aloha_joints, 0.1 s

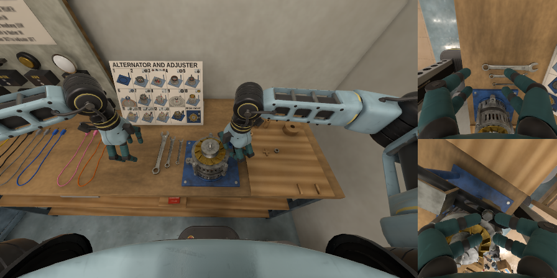R joints 90 38 -95 117 -91 84 48, 391 -84 133, -1 3 -100, -86 -51 -1, 18, tips 19 -16 109, 19 18 109, -19 16 109, -19 -16 109. L joints 108 73 -108 128 -86 86 54, 379 259 164, 1 0 -100, 100 0 1, 55, tips 19 35 132, 19 -36 131, -19 -35 131, -19 35 131. Torso joints 740. Base. Head 0 54. Camera 126 1 578, 58 0 -81, 0 -100 0
[1.884, 1.266, -1.877, 2.233, -1.508, 1.504, 0.947, 0.49, 0.019, 0.035, 0.132, 0.019, -0.036, 0.131, -0.019, -0.035, 0.131, -0.019, 0.035, 0.131, 1.578, 0.667, -1.650, 2.036, -1.581, 1.470, 0.835, 0.16, 0.019, -0.016, 0.109, 0.019, 0.018, 0.109, -0.019, 0.016, 0.109, -0.019, -0.016, 0.109, 0.740, 0.000, 0.000, 0.000, 0.001, 0.950]

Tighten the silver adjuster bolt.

[1.884, 1.266, -1.877, 2.233, -1.508, 1.504, 0.947, 0.49, 0.019, 0.036, 0.131, 0.019, -0.035, 0.131, -0.019, -0.035, 0.131, -0.019, 0.034, 0.131, 1.577, 0.668, -1.650, 2.038, -1.580, 1.472, 0.784, 0.15, 0.019, -0.016, 0.108, 0.019, 0.016, 0.109, -0.019, 0.017, 0.109, -0.019, -0.016, 0.108, 0.740, 0.000, 0.000, 0.000, 0.000, 0.950]
